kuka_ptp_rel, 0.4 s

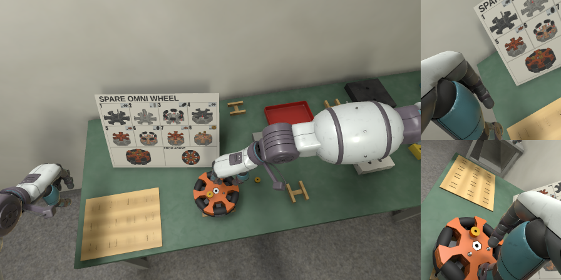R joints 143 42 -110 116 93 -38 8, 665 11 920, 2 3 -100, 41 91 4, 17, tips 21 32 153, 23 84 155, 8 55 93. L joints 150 73 -110 97 91 -56 11, 780 469 991, 0 -1 -100, -97 24 -1, 14, tips 21 -34 153, 23 -82 155, 8 -54 93. Torso joints 316. Base. Camera 397 148 1687, 48 -16 -86, -36 -93 -3

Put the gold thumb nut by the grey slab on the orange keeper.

R: PTP_REL {A1 -12.00, A2 7.48, A3 13.63, A4 -6.91, A5 18.83, A6 -15.84, A7 -41.68}
R: GRIP(16.3)
L: PTP_REL {A1 0.07, A2 0.13, A3 0.03, A4 0.10, A5 0.00, A6 -0.04, A7 -0.02}
L: GRIP(13.8)
